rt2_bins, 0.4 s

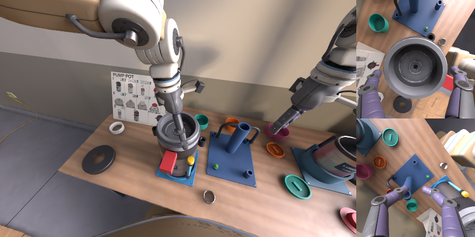R 319 -290 329, 0 1 -100, -50 87 0, 28, tips 0 -23 146, 0 22 147. L 352 2 297, 3 -14 -99, -97 -26 1, 126, tips 0 82 142, 0 -82 142. Base. Camera 102 -1 594, 68 1 -73, 1 -100 0

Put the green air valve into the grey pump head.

0 130 139 116 128 126 135 151 128 118 128 128 138 128 128 131 146 128 128 132 1 128 128 128 128 128 128 128 128 128
